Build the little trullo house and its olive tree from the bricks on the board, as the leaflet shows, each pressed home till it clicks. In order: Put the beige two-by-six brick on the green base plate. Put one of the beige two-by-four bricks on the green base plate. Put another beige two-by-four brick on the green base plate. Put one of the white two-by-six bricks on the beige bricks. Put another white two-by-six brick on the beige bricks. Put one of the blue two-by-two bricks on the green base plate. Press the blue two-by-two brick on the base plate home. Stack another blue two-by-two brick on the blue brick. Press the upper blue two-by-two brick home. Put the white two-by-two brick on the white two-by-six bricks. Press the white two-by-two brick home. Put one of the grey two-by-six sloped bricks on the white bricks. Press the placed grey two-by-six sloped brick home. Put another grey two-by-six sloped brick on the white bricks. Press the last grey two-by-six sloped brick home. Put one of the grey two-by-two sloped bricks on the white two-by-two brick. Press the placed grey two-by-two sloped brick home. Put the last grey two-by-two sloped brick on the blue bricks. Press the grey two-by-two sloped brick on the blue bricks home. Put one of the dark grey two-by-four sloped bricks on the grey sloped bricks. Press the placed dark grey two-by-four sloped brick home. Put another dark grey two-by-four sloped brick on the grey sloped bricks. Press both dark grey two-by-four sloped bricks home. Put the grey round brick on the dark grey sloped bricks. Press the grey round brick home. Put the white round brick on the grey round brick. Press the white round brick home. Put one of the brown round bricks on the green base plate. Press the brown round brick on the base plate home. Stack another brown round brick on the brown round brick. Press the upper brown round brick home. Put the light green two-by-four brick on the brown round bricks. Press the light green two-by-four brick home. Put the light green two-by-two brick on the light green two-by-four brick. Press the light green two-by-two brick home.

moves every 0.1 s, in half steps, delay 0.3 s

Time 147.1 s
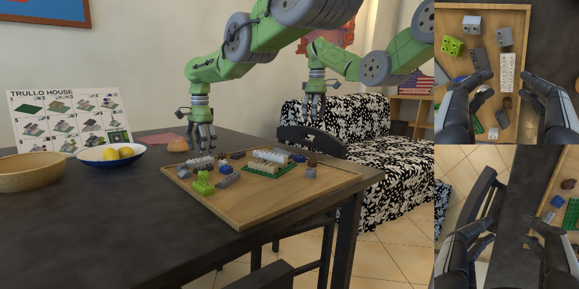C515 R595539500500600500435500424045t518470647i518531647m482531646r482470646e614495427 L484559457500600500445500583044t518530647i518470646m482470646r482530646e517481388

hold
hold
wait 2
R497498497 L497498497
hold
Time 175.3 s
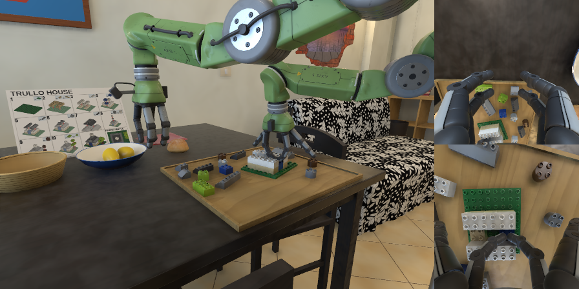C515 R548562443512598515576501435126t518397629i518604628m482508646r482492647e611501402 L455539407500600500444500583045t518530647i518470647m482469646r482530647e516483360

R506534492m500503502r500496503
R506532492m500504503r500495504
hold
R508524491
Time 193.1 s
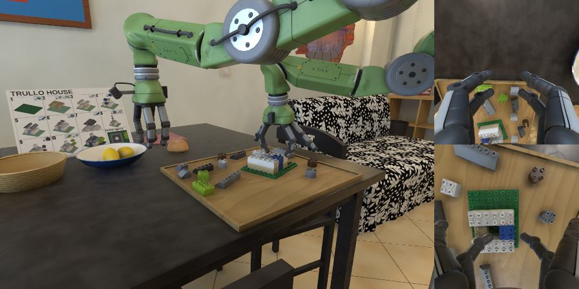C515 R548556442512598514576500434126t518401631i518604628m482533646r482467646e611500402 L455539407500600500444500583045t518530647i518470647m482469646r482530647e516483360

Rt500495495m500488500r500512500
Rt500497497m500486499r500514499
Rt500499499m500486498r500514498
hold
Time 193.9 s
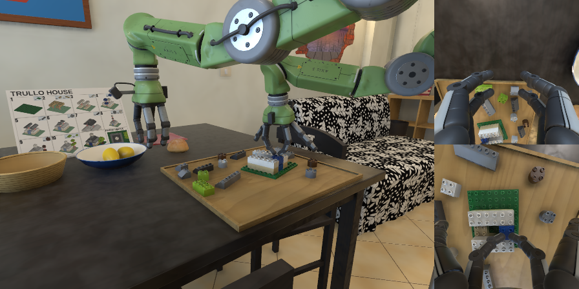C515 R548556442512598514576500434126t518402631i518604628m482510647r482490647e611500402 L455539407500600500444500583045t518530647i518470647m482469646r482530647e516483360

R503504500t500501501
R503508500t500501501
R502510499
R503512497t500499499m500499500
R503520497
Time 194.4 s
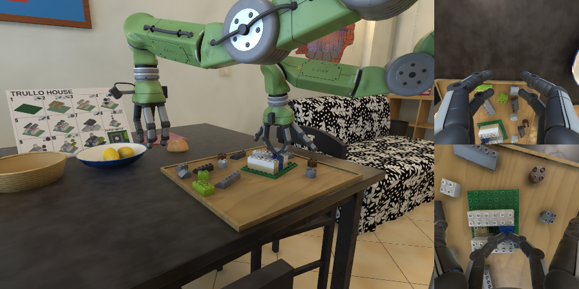C515 R548557443512598514576500434126t518401631i518604628m482508647r482492647e611500402 L455539407500600500444500583045t518530647i518470647m482469646r482530647e516483360

R503528497t500498500
R503530497
R506534495t500497499m500501502r500496503
Rm500502503r500494505
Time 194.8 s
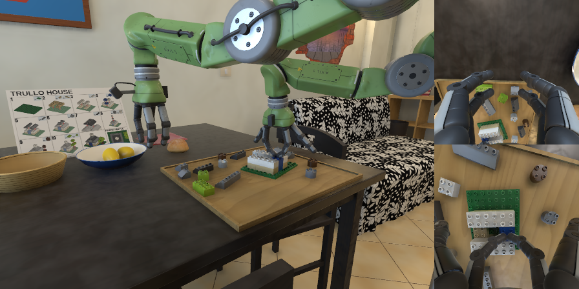C515 R548558443511598514576501435126t518401631i518604628m482507646r482493645e611501402 L456539407500600501444500583045t518530647i518470647m482469646r482530647e516483360

hold
R509524492m500503502r500495505
R509518492t500499499m500504503r500494505
R508508494m500505502r500493505
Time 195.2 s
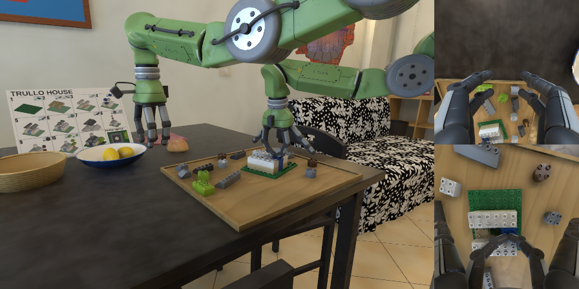C515 R548559443510598514576502435126t518398630i518604628m482507646r482495644e611501402 L456539407500600501444499583045t518530647i518470647m482469646r482530647e516483360

R508496494m500503501r500492505
R508482494m500502500r500489505
R505470496r500488505
R502464499r500497501
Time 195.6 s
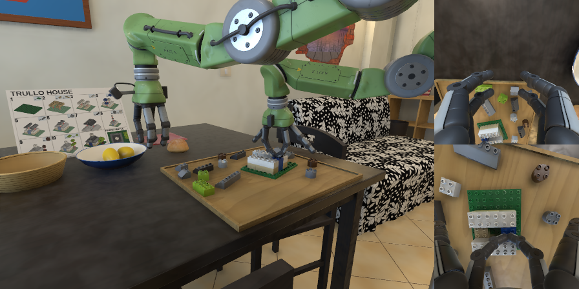C515 R548558443511598514576500434126t518397629i518604628m482507647r482494646e611501402 L455539407500600500444500583045t518530647i518470647m482469646r482530647e516483360

R502466499r500504498
R502476499m500499500r500507497
R502486499t500501500r500506497
hold
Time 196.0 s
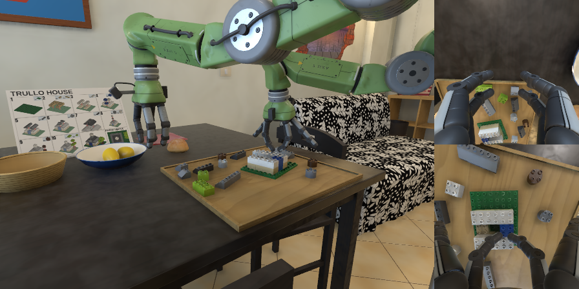C515 R548552442512598514576500435126t518397629i518604628m482509646r482485650e611499402 L455539407500600500444500583045t518530647i518470647m482469646r482530647e516483360

Rt500501501
Rt500503502
R503498500
Rt500501500
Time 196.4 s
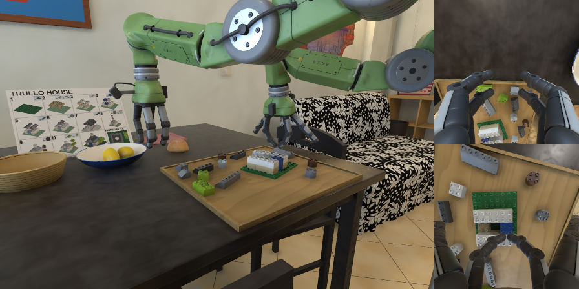C515 R548550442512598514576500434126t518398629i518604628m482508646r482491647e611498402 L455539407500600500444500583045t518530647i518470647m482469646r482530647e516483360

Rt500498499
Rt500518513m500510500r500489500
Rt500505505m500510499r500490499
Rt500495496m500510500r500490500
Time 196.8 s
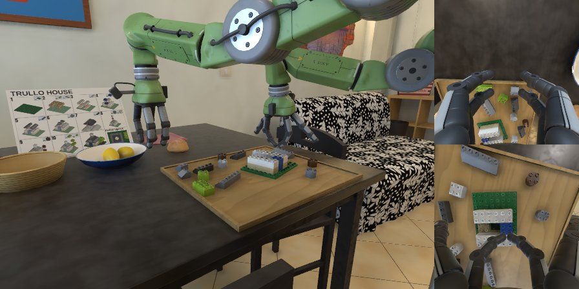C515 R549550442512598514576500434126t518399630i518604628m482508646r482491647e611498402 L455539407500600500444500583045t518530647i518470647m482469646r482530647e516483360

Rt500488490m500512500r500488500
Rt500492493m500514501r500486501
Rm500512500
Rt500501500m500508500r500493500
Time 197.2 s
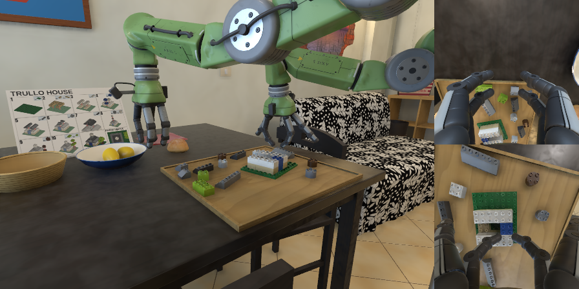C515 R549550442512598514576500434126t518400631i518604628m482519646r482480646e611498402 L455539407500600500444500583045t518530647i518470647m482469646r482530647e516483360

Rt500501501
Rt500501501
Rt500502501
hold
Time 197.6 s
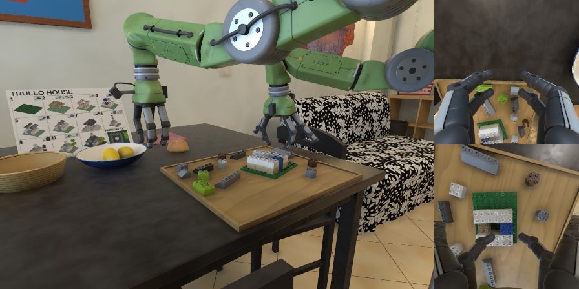C515 R549550442512598514576500434126t518399630i518604628m482530646r482469647e611498402 L455539407500600500444500583045t518530647i518470647m482469646r482530647e516483360

hold
R500490503t500501500
R499480511500502500500
R497476528500508500500
R494478546500514500500
R488484567500518500500
R484492585502522499500
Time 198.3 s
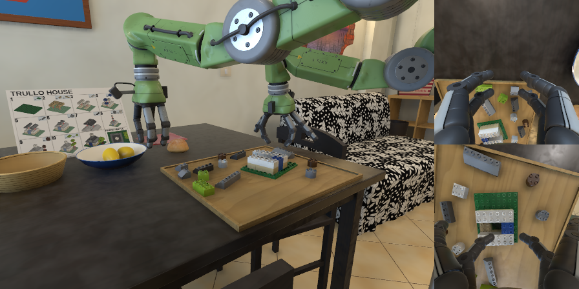C515 R548547444512598514575500434126t518402631i518604628m482531646r482469647e609496403 L455539407500600500444500583045t518530647i518470647m482469646r482530647e516483360

R484502594502524499500
R484512594503524500500
R486522587501524502500e456488554 Le498502501
R487530575501522502500 Le498494501
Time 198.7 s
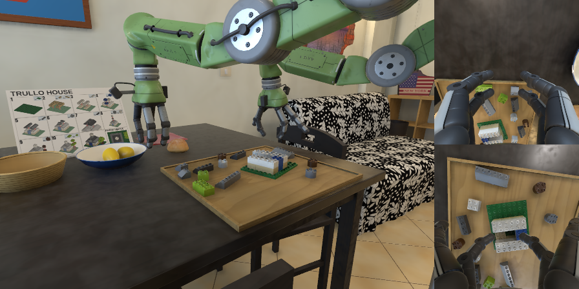C515 R545545459515598512565499424126t518402631i518604628m482531646r482469647e599494412 L455539407500600501444500583045t518530647i518470647m482469646r482530647e516483360

R491536559501516502500
R493538542504512502500
R496536524
R499532508501502502500
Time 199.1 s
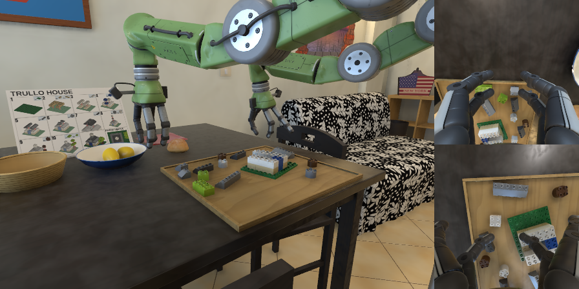C515 R542549475517598509552499415126t518402631i518604628m482531646r482469647e592492421 L455539407500600500444500583045t518530647i518470647m482469646r482530647e516483360

R501524502
R503516500
R502510499
R502506499
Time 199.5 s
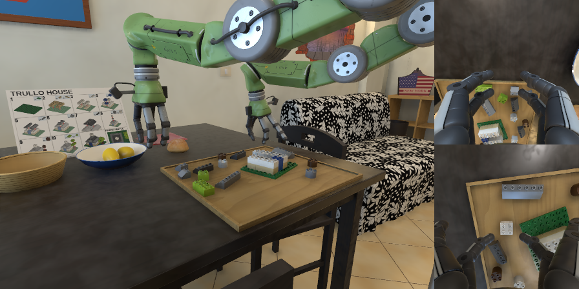C515 R541557482517598508547499412126t518402631i518604628m482531646r482469647e589493425 L455539407500600500444500583045t518530647i518470647m482469646r482530647e517483360

R502504499
hold
hold
hold
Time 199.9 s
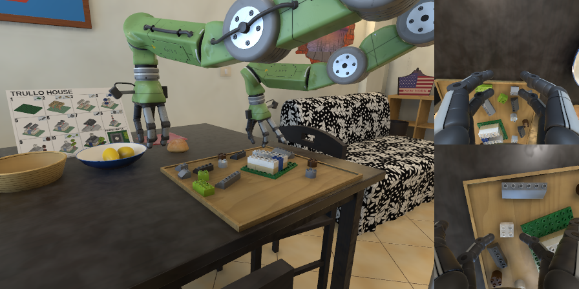C515 R541560482517598509547500412126t518402631i518604628m482531646r482469647e589494426 L455539407500600500444500583045t518530647i518470647m482469646r482530647e517483360

hold
R502508499500502500500
R502518499
R502524499
R502526499
R502524499501500502500
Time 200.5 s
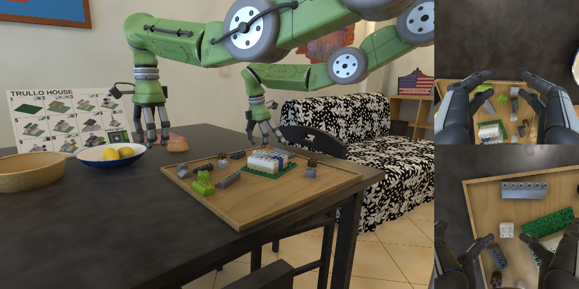C515 R541561482517598509547500412126t518402631i518604628m482531646r482469647e589494426 L455539407500600500444500583045t518530647i518470647m482469646r482530647e517483360

R503522497
R502514499
R502510499
R502504499
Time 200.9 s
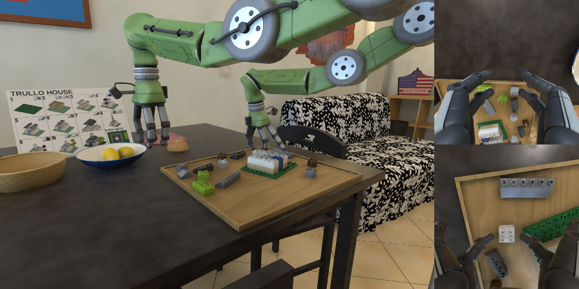C515 R541566482517598509547500412126t518402631i518604628m482531646r482469647e588495426 L455539407500600500444500583045t518530647i518470647m482469646r482530647e517483360

R502502499
hold
hold
Rt500508507m500490500r500508500
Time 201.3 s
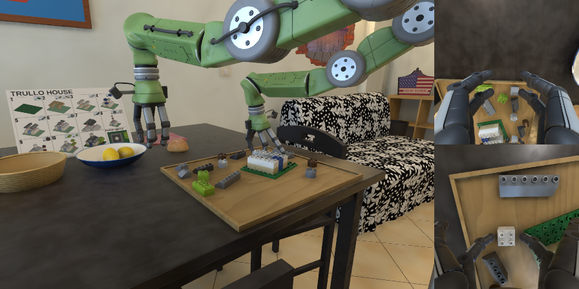C515 R541569482517598509547500412126t518402631i518604628m482531646r482469647e588496426 L455539407500600500444500583045t518530647i518470647m482469646r482530647e517483360

Rt500501501r500510500
Rt500499499
hold
Rr500503500
Rm500497500r500504499
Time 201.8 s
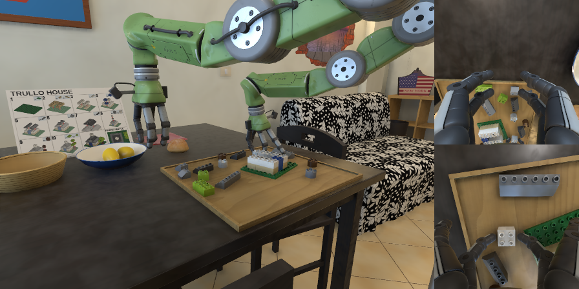C515 R541569482517598509547500412126t518405634i518604628m482523646r482476647e588496426 L455539407500600500444500583045t518530647i518470647m482469646r482530647e517483360

Rm500496500r500506499
Rm500494500r500507498
Rm500493499r500508498
Rm500492498r500508497
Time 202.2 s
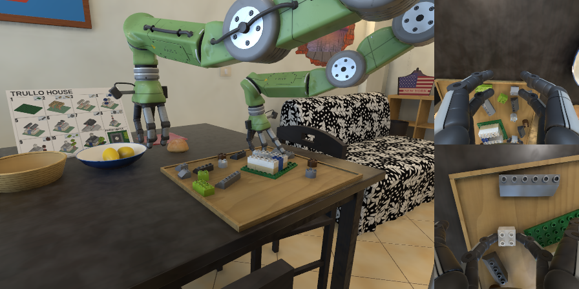C515 R541569482517598509547500412126t518402631i518604628m482522647r482478647e588496426 L455539407500600500444500583045t518530647i518470647m482469646r482530647e517483360

Rm500492497
hold
R503498500
R503490500
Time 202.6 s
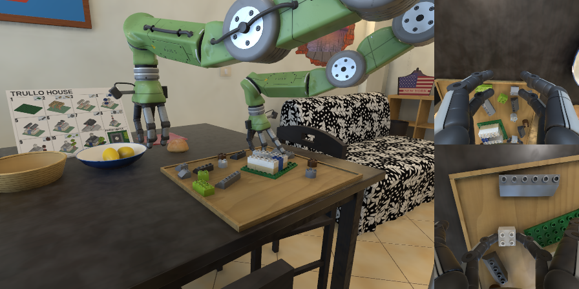C515 R541569482517598509547500412126t518402631i518604628m482522647r482479647e588496426 L455539407500600500444500583045t518530647i518470647m482469646r482530647e517483360

R502478499
R499460493500498500500
R499448483500494500500
R496442464500488500500
R494442445499482498500
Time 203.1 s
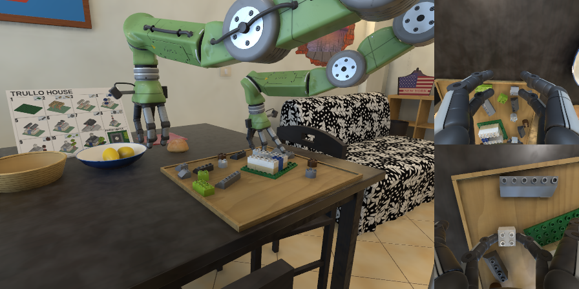C515 R541566482517598509547500412126t518402631i518604628m482522647r482478646e589495425 L455539407500600500444500583045t518530647i518470647m482469646r482530647e517483360

R491450432497476497500
R489460426497472497500
R489474426497472497500
R491486432499476498500
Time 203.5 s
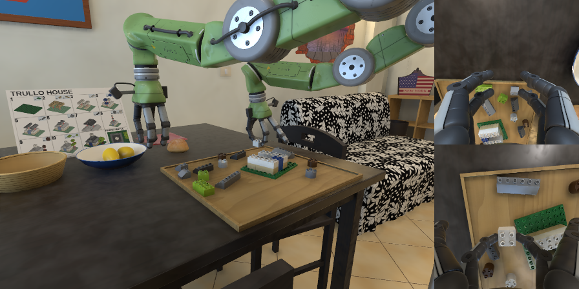C515 R540556475516598511554501416126t518402631i518604628m482522647r482478646e591495421 L455539407500600500444500583045t518530647i518470647m482469646r482530647e516483360

R493496441499480498500
R495504453499482498500
R497514468499488498500
R500520482499494498500
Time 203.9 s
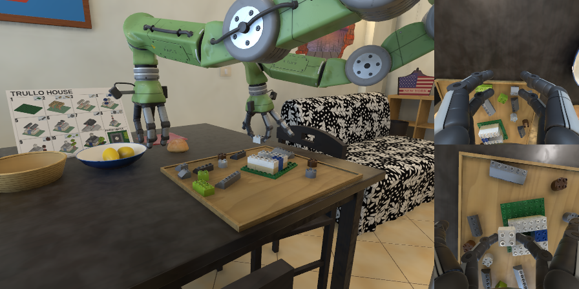C515 R537550460515598513569499428126t518402631i518604628m482522647r482478646e594495413 L455539407500600500444500583045t518530647i518470647m482469646r482530647e516483360

R499518493
R500512497498500501500
R502510499
R503508500
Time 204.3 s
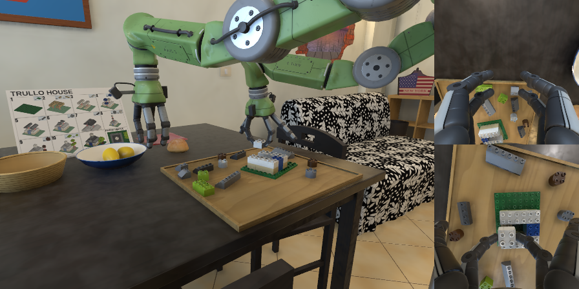C515 R536553453515598514575498434126t518402631i518604628m482522647r482478646e596496410 L455539407500600500444500583045t518530647i518470647m482469646r482530647e516483360

hold
R503502497
hold
hold
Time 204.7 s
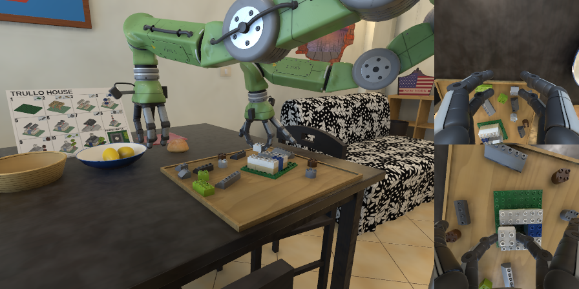C515 R536555453514598514575498434126t518402631i518604628m482522647r482478646e596497410 L455539407500600500444500583045t518530647i518470647m482469646r482530647e516483360

hold
R502504499505500496500
R500508497509500492500
R500508497510500490500
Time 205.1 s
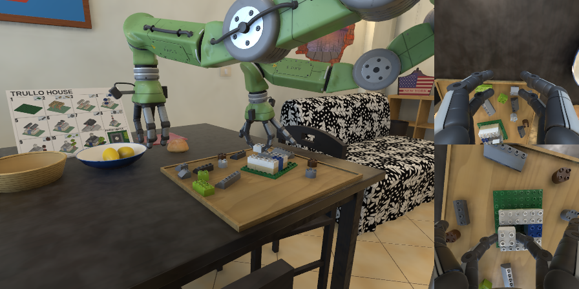C515 R536555453514598514575498434126t518402631i518604628m482522647r482478646e596497410 L455539407500600500444500583045t518530647i518470647m482469646r482530647e516483360

R500504497508500491500
R500504497
R502506499
R503504500
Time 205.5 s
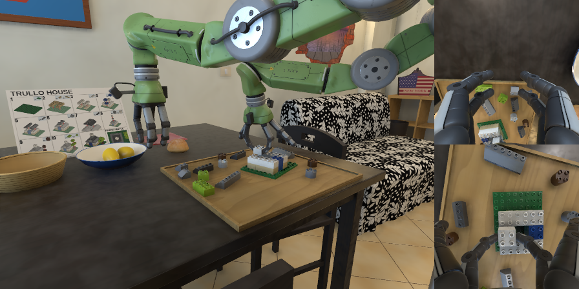C515 R536557453520596519575497434126t518402631i518604628m482522647r482478646e594497409 L455539407500600500444500583045t518530647i518470647m482469646r482530647e516483360

R502502499
hold
R500500497
hold
